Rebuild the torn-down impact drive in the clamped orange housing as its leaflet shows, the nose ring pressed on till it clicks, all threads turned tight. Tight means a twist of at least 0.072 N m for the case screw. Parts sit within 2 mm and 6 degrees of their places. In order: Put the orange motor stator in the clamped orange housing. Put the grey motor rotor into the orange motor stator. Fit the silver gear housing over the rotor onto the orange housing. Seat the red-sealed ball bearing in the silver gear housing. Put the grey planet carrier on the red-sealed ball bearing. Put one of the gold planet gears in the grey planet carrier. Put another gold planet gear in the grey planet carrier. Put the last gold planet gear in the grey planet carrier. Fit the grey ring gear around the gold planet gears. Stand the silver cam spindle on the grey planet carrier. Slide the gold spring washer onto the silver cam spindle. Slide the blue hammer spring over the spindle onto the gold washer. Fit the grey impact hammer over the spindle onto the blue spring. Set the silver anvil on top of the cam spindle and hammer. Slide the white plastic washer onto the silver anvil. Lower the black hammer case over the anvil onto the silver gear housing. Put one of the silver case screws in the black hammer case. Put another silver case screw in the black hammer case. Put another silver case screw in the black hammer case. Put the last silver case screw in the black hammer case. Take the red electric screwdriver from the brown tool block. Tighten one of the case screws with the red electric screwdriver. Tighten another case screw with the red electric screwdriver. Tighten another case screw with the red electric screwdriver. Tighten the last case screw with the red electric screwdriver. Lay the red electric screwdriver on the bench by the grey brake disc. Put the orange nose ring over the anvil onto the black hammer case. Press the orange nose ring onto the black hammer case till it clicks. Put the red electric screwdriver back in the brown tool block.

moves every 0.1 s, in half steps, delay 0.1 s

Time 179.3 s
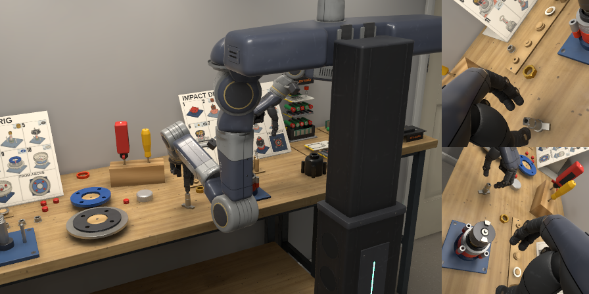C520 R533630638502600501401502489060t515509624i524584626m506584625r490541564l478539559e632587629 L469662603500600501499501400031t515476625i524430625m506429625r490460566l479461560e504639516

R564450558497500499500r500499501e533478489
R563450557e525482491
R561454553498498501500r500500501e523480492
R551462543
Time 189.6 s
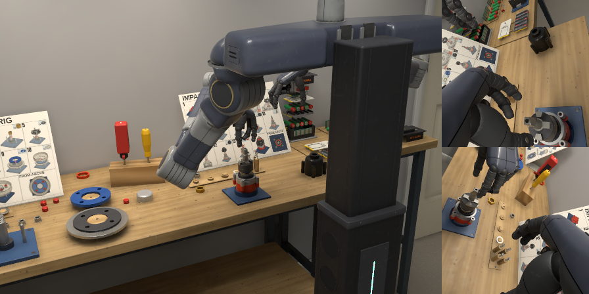C520 R555613658501600499401501488082t515498624i524595626m506595625r490540566l478539559e643580625 L516632623501600498439499421043t515490627i522413628m504449609r490460566l478461559e468623548

Li494486497m501503478
Lm500502491
Lm500500495
hold
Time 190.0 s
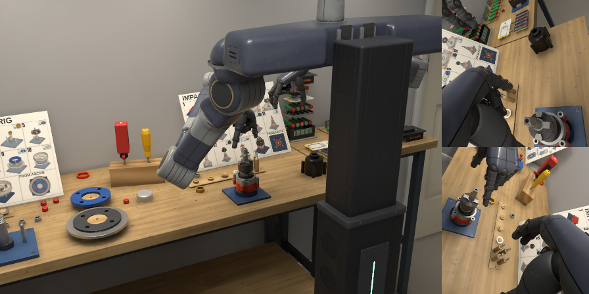C520 R555613658501600499401501488082t515498624i524595626m506595625r490540566l478539559e643580625 L516632623501600498439499421070t515512623i516395624m506457578r490460566l478461559e468623548

L498500508500498500500t500488501i499507501e494492506
L494504526500492500500t500485501i499512501e494488515
L492506543502486499500t500487499i500512501e499486523
L490506553503484501500t500490493i500507498
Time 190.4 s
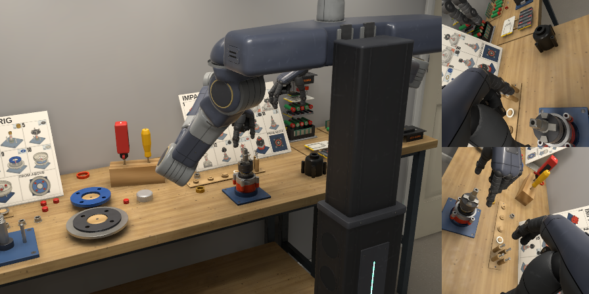C520 R555613658501600499401501488082t515498624i524595626m506595625r490540566l478539559e643580625 L515633629502600498443499418050t515497624i515408626m506456574r490460566l478461559e467621550

L491508558501484502500t501489486i501508489
L489510563501482502500t501490485i501511483
L489508568503480501500t501490489i501510485
L489508568503480501500t500495495
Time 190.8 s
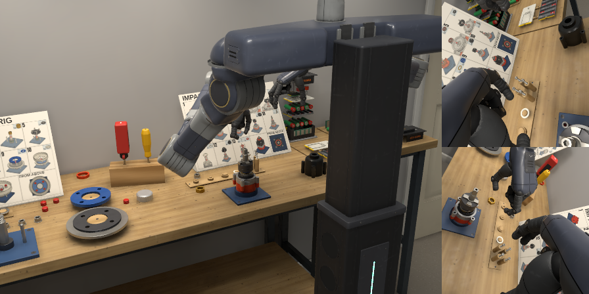C520 R555613658501600499401501488082t515498624i524595626m506595625r490540566l478539559e643580625 L513635641501600498453499412031t516485610i516420612m506456574r490459566l478461559e468618556

L488514566503480501500t500497498i500503498
L488522561503480501500t500498499i500500499
L489532554503484501500t500496499i500502499m500500499r500500499
L491540546503486501500t500499500i500502500m500501500r500501500
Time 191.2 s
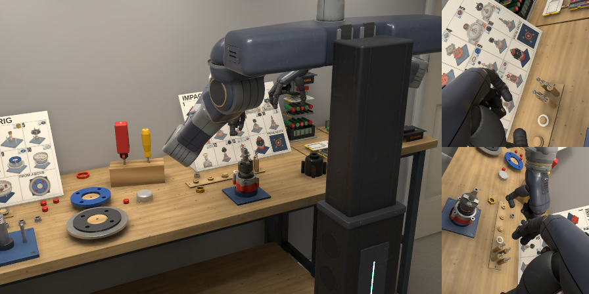C520 R555613658501600499401501488082t515498624i524595626m506595625r490540566l478539559e643580625 L510640658500600499468500405024t516479606i516424607m506456574r490459566l478461559e472614566

L494550535503488501500i500503500m500500499r500501500
L495562521t500498500i500504499m500500497r500500498l501500498e511506503
L498568508502496499500t500501500i500500501m500500501r500499500l501500500
L498568501i500499500m500500501r500500501
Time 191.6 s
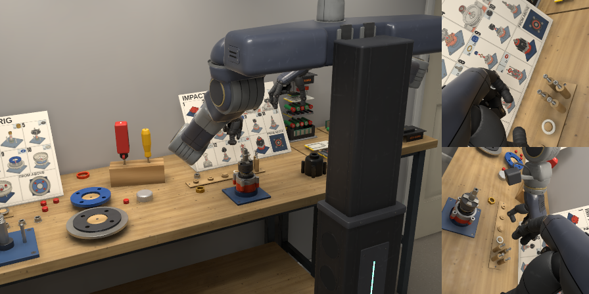C520 R555613658501600499401501488082t515498624i524595626m506595625r490540566l478539559e643580625 L509651664500600500473500404021t516478606i517428607m506456572r490460565l479461558e474614567

L501566497m500500502
L500560496
L498552496
L499544498
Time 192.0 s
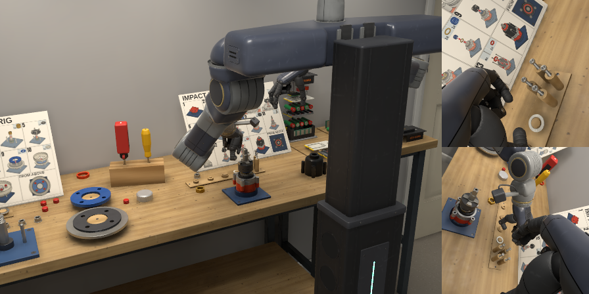C520 R555613658501600499401501488082t515498624i524595626m506595625r490540566l478539559e643580625 L509666664501600500474500403023t516480606i517426607m506456574r490460566l479461559e477618565

L501528497
L501510497
hold
L498498496
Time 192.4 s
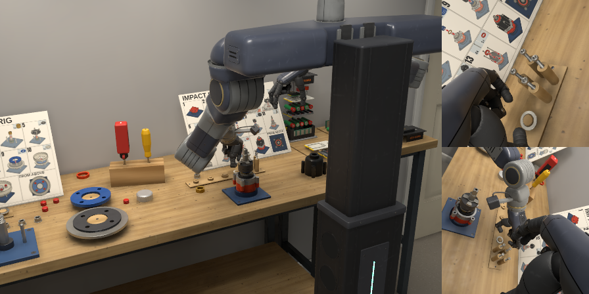C520 R555613658501600499401501488082t515498624i524595626m506595625r490540566l478539559e643580625 L509671664500600501474501403023t516480606i517426607m506456574r490460566l479461559e479619564

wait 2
L500518496
L500536496
L501538497
L501530497
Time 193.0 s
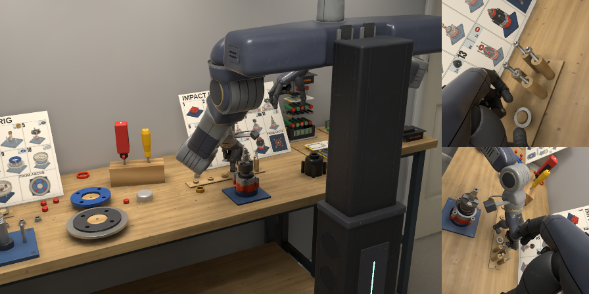C520 R555613658501600499401501488082t515498624i524595626m506595625r490540566l478539559e643580625 L510676664501600500474500403023t516480606i517426607m506456574r490460566l479461559e480620564

L500516496
hold
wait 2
Lt500496500i500504500
Lt501495500
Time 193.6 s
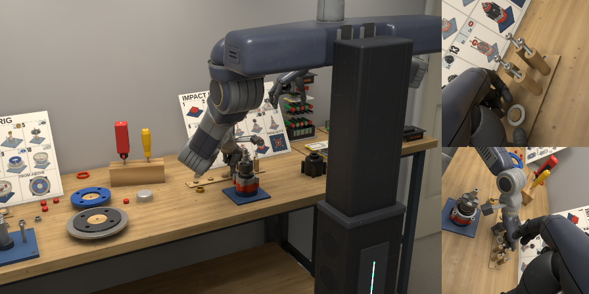C520 R555613658501600499401501488082t515498624i524595626m506595625r490540566l478539559e643580625 L510679664501600501474501403023t516480606i517426607m506456574r490460566l479461559e481621563

Li501504500
Lt501497500i501504500
Li500504500
Lt500498500i500504501
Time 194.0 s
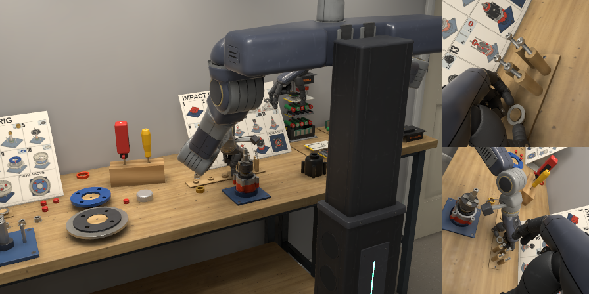C520 R555613658501600499401501488082t515498624i524595626m506595625r490540566l478539559e643580625 L510679664501600501474501403016t517475606i517431607m506456574r490460566l479461559e481621563

Lt500498500i500504501
Lt500499500i500501500
Lt500499499i500502498m500500499r500499499
Lt500498499i501503498m500500497r500500497l500500497
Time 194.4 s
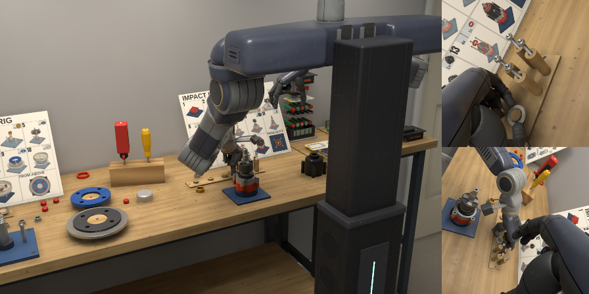C520 R555613658501600499401501488082t515498624i524595626m506595625r490540566l478539559e643580625 L510679664501600501474501403013t517473607i517435608m506456574r490460566l479461559e481621563

hold
Lt500497499i501505499m500500497r500500497
Lm500500497r500500497l500500498
Lm500500497r500500497l500499498
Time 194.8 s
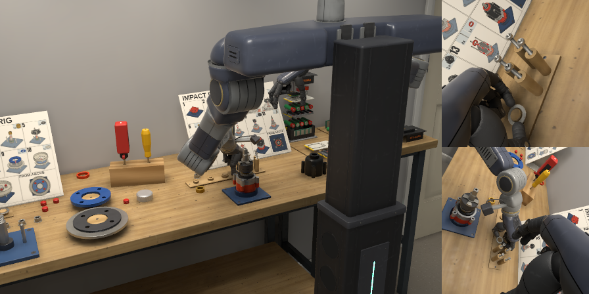C520 R555613658501600499401501488082t515498624i524595626m506595625r490540566l478539559e643580625 L510679664501600501474501403012t518473606i518434608m506456571r490460562l479461556e481620563

L501498497m500500497r500500497l500499498
L501496497
L499494498m500500497r500499498l500499498
L499492498
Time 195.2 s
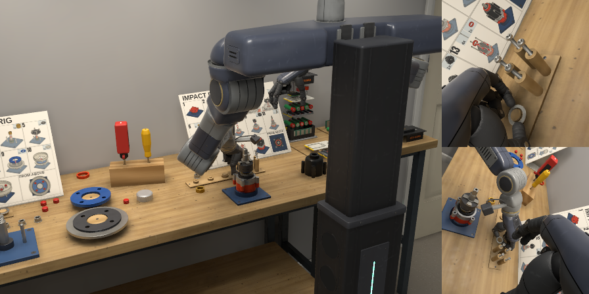C520 R555613658501600499401501488082t515498624i524595626m506595625r490540566l478539559e643580625 L510679664500600500474501403012t517473607i518435608m506456568r490460559l479460554e481620563

L499488498
L499478498t500497498m500499499r499499499
L499464498e487490505
L500442496
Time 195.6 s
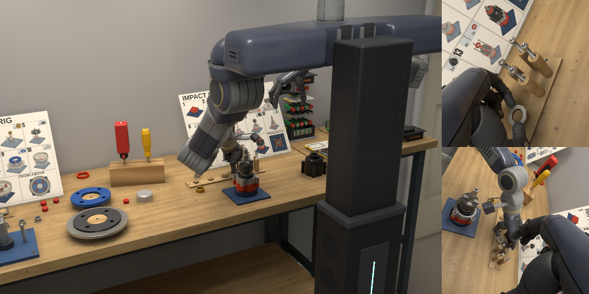C520 R555613658501600499401501488082t515498624i524595626m506595625r490540566l478539559e643580625 L510676664500600501474501403012t518473607i518435608m506456565r490459558l478459553e480620563

L500422496
L498408496
L498400496
L501398490
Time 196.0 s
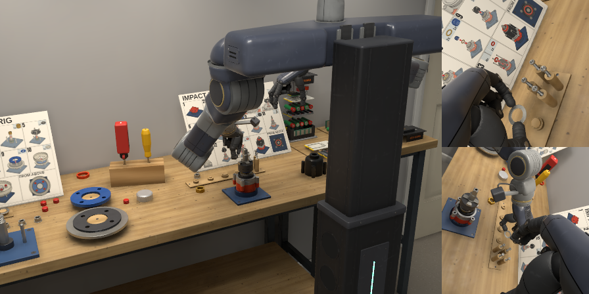C520 R555613658501600499401501488082t515498624i524595626m506595625r490540566l478539559e643580625 L510661664500600501474501403012t518473607i518434608m506455565r490459558l478459552e476618564

L504402477498502501500e479474512
L508424448498504501500e476492490
L511450421500506500500e481516465
L513472404499506498500e487532448
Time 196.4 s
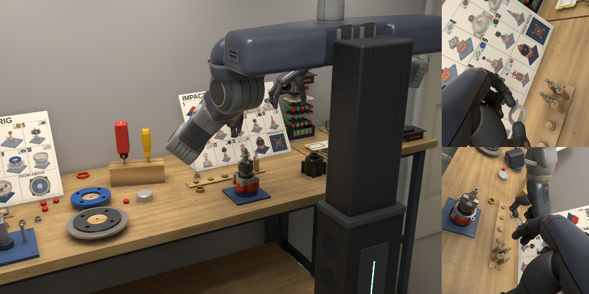C520 R555613658501600499401501488082t515498624i524595626m506595625r490540566l478539559e643580625 L510640658500600501473501404012t518473607i518434608m506455565r490459558l478459552e472614565

L515488398499506498500e495538441
L515496398500508500500e500540438
L516496404500506500500
L513496420499506498500
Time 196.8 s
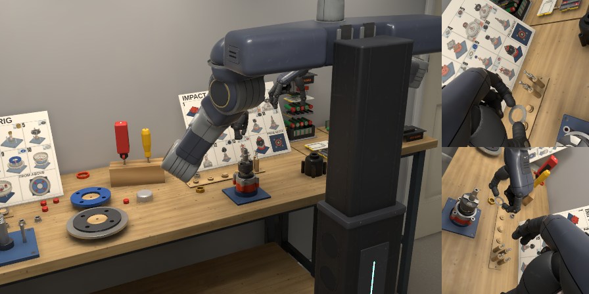C520 R555613658501600499401501488082t515498624i524595626m506595625r490540566l478539559e643580625 L513636637500600502468502405012t518473607i518434608m506455565r490459558l478459552e470622552

L510498440
L507500467
hold
hold
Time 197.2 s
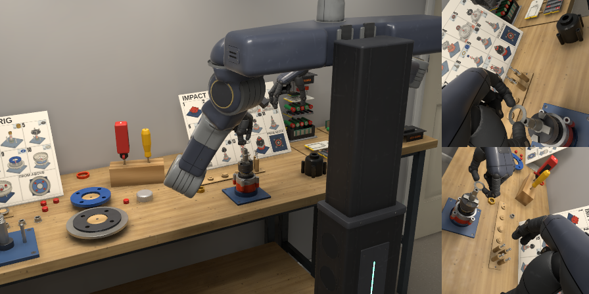C520 R555613658501600499401501488082t515498624i524595626m506595625r490540566l478539559e643580625 L516636624501600502466502406012t518473607i518434608m506455565r490459558l478459552e473628543

L499500498
L498502496
L497510495
L497518495
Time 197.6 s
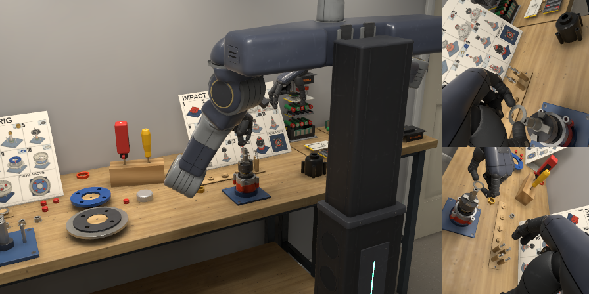C520 R555613658501600499401501488082t515498624i524595626m506595625r490540566l478539559e643580625 L516636624501600501466501406012t518473607i518434608m506455565r490459558l478459552e473628543

L498522496
L498522496
L498522496
L499520498
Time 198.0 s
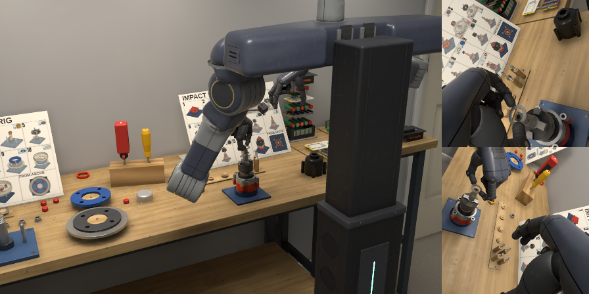C520 R555613658501600499401501488082t515498624i524595626m506595625r490540566l478539559e643580625 L515641624501600501466501406012t518473607i518434608m506455565r490459558l478459552e475630540

hold
L499502498
hold
hold
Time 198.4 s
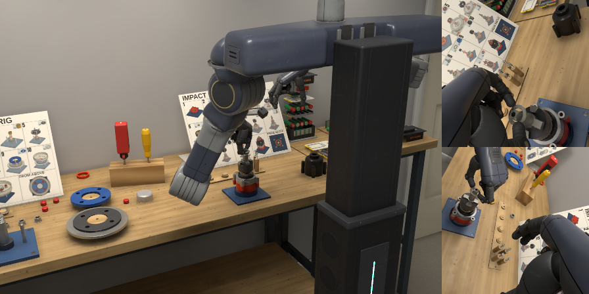C520 R555613658501600499401501488082t515498624i524595626m506595625r490540566l478539559e643580625 L515643624501600501466501406012t518473607i518434608m506455565r490459558l478459552e476631538

L500504496
L500512496
L498516496
L499518498
L499518498
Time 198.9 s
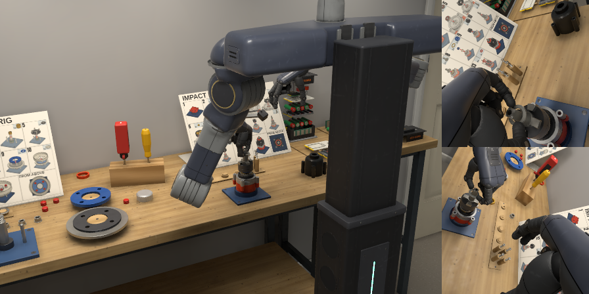C520 R555613658501600499401501488082t515498624i524595626m506595625r490540566l478539559e643580625 L515646624501600501466501406012t518473607i518434608m506455565r490459558l478459552e477632536

L501518497
L501512497
Lt500498499r500499500
Lt500499500i500503498m500501501r500499501
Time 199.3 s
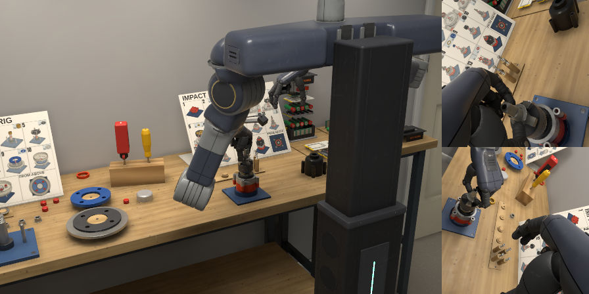C520 R555613658501600499401501488082t515498624i524595626m506595625r490540566l478539559e643580625 L515649624501600501466501406012t518473606i518435608m506455565r490459558l478459552e479633535

Lm500501502r500500502l501501501
R501502497500502500500 Lr500500501
R509514500500510500500 Lt500500499i500501500m500499500r500500499l500500501
R519528501500518500500 Li500499501m500499498l500499499
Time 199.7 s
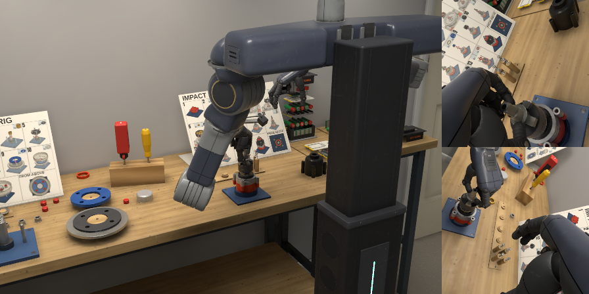C520 R555614658501600499401501490082t515498624i524595626m506595625r490540566l478539559e644581624 L515649624501600501466501406012t518473607i517435608m506456566r490458559l479460553e479633534

R526540502500526500500e528520473 Lt500502500i500497501
R530548504500530500500e534524466 Lt500504500i500496500m500500499
R532550505500532500500e531524465 L499496498t500504500i500495500
R531552503502532499500 L498496496
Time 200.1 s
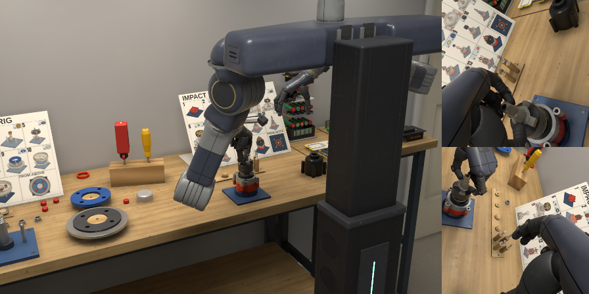C520 R561622659501600499400501507082t515498624i524595626m506595625r490540566l478539559e649584619 L515649624501600501466501406016t518475607i517432608m506455564r490458558l478459552e479633534

R531552503502532499500 L498494496
R531550503500534500500 L499488498
R531550506500534500500 L499468498e480488518
R531552506502532499500 L501450497e473480529
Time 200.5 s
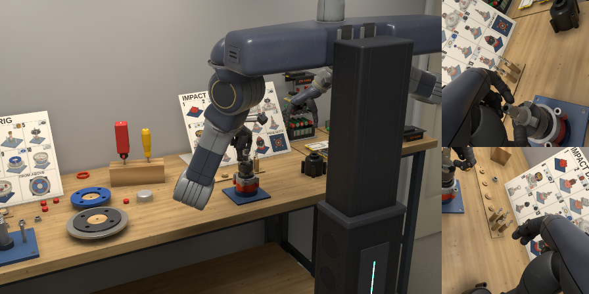C520 R568633661501600498405501532082t515498624i524595626m506595625r490540566l478539559e655591610 L515648624501600501466501406020t518477606i517429608m506455564r490458558l478459552e478632535

R532552505502532499500 L498440496t499500500m500501504r500501503l500502502e472476536
R531550503502532499500 L494438497500502500500i499500499m500501507r500501504l500502504e472476536
R530550504502532499500 L471442493500508500500m500501507r500500504l500500503e467476523
R530548504500530500500 L443448488500516500500m500500505r500500504l500500503e463476507
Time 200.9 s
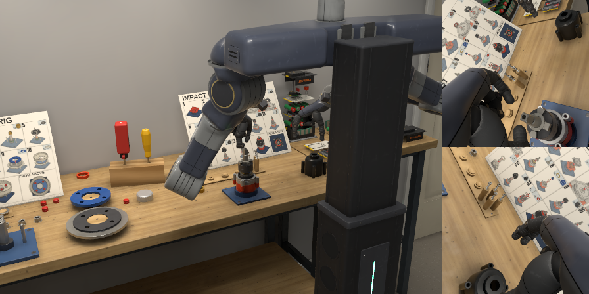C520 R575645662501600499416501555082t515498624i524595626m506595625r490540566l478539559e658597602 L515636624501600501465502406019t517477606i517429608m506456568r490459560l478460554e472628542

R524540503500526500500 L423458485500520500500m500500503r500500502e460478494
R519530501502520499500 L413464484500522500500r500500502e459476488
R509514500 L411466483500524500500r500500502l501500502
L411466483500524500500
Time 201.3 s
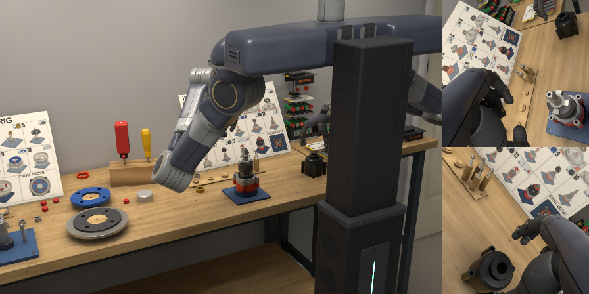C520 R581655664500600499429501570082t515498624i524595626m506595625r490540566l478539559e659602595 L499626621501600501452502412019t517477606i517429607m506457574r490459564l478460557e464623542

R499500498499500498500 L412466485498524501500
L413466484498524501500r500501501l500501501
R501498497 L416468485500522500500
L421470484500520500500
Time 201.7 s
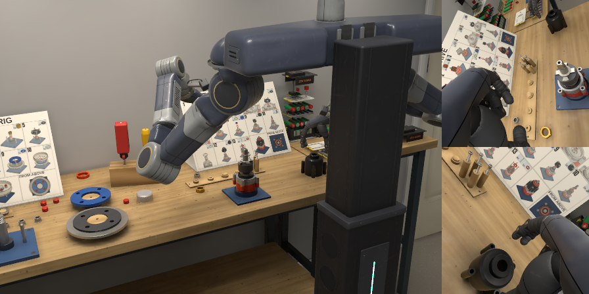C520 R581655664501600498429502571082t515498624i524595626m506595625r490540566l478539559e658602595 L477618618501600501435501424019t517477606i517429607m506457574r490460566l478461559e454614540

L435474486499518503500
L453480489499514503500
L477490495500506500500
L494496497
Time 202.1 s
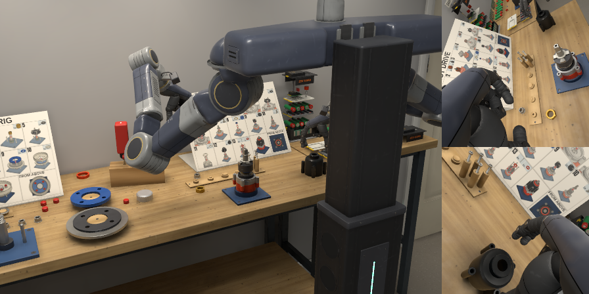C520 R581655664501600499429502571082t515498624i524595626m506595625r490540566l478539559e658602595 L465613616500600501427501432019t517477606i517429607m506457574r490460566l478461560e450609541

hold
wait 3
L502500499
hold
hold
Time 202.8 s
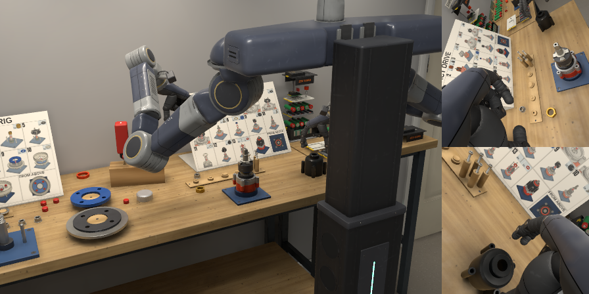C520 R581655664501600499429502571082t515498624i524595626m506595625r490540566l478539559e658602595 L464613616501600501427501432019t517477606i517429607m506457574r490460566l478461560e449609541

L501500497
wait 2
R499516498 Lt500495500i500505500
R496534497
R495542496e492514498 Li500505500
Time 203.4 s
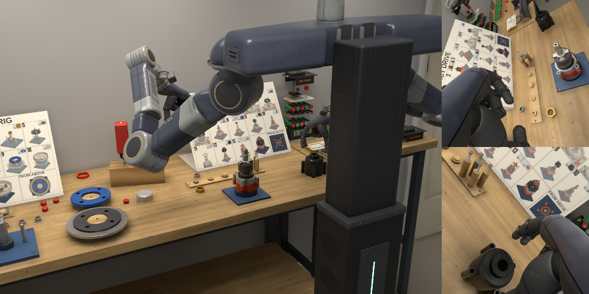C520 R581657664501600498429502571082t515498624i524595626m506595625r490540566l478539559e658603595 L465613616501600501427501432018t517476606i517430607m506457574r490460566l478461560e449609541

R497540495 Li500503500
R498534496 Lt500499500
R501526497 Lt500498500
R501514497 Lt500500499i500502499r500500499
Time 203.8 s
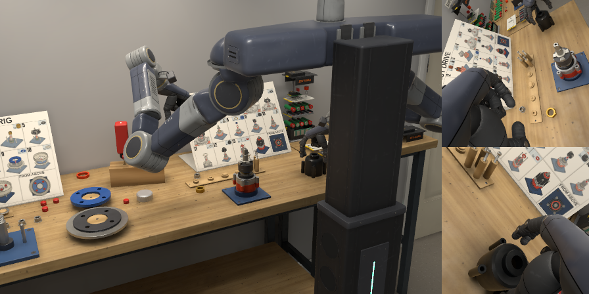C520 R580665663501600498429502571082t515498624i524595626m506595625r490540566l478539559e656606594 L465613616501600500427501432011t517472607i517435608m506457574r490460566l478461560e449609541

Lt501498499i501505499m500500497r500500497l501499498
Lt501500500i500501500m500500501r500499500l501500500
Lt500497499i500502499m500500499r500500499l501500499
Lt500500501i500498501m500500502r500500502l500500501
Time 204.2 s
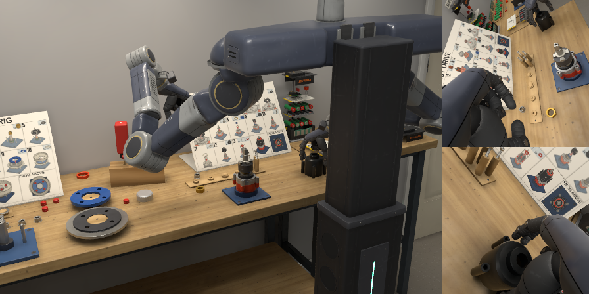C520 R580667663501600498429502571082t515498624i524595626m506595625r490540566l478539559e656607594 L465613616501600500427501432008t518470606i518438607m506457573r490459565l479461559e449609541

Li500498501r500500501
Rt500505500i500497500m500495500 Lr500500501
hold
Rt500504500i500497500m500495500
Rt500504500i500497500m500495500
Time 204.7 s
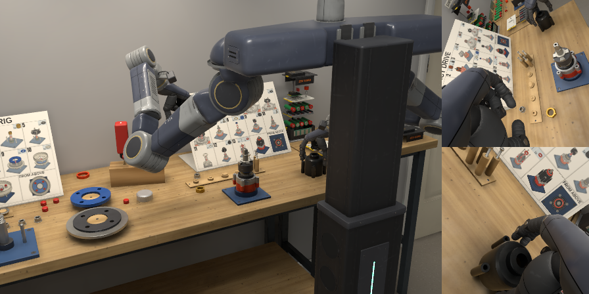C520 R580667663501600499429502571075t515502625i524593626m506592625r490540566l478539559e656607594 L465613616501600500427501432008t518470607i518436608m506457574r490460566l479461560e449609541

Rt500504500m500495500
Rt500504500i500497500m500495500
Rt500504500i500497500m500495500
Rt500504500i500497500m500501500
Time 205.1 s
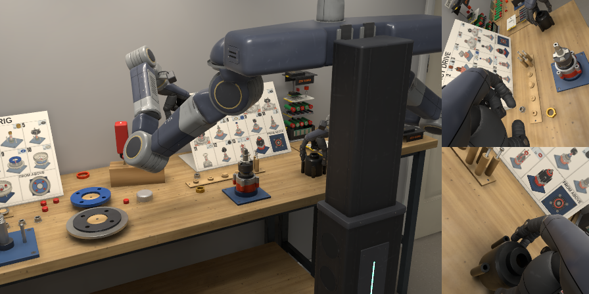C520 R580667663501600499429502571067t515506625i524590626m506587625r490540566l478539559e656607594 L465613616501600500427501432008t518470607i518436608m506457574r490460566l479461560e449609541

Rt500504500i500497500
Rt500499500i500497500
Ri500497500
Ri500496500
Rt500507500i500498500m500497500r500500499
Rt501516499i499495500m500493499r500500497l501500498
Rt501522498i499492500m500490499
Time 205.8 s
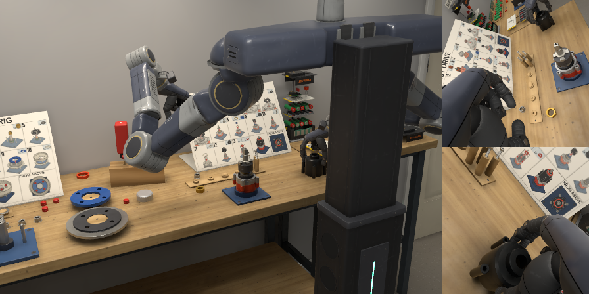C520 R580667663501600498429502571063t515508625i524584626m506587625r490540566l478539559e656607594 L465613616501600500427501432008t518470607i518436608m506457574r490460566l479461560e449609541

Rr500500497l501500497
R499488498t501520497i499489499m500489498r500500497
R499468498l500500498
R500444500r500500497l500500498
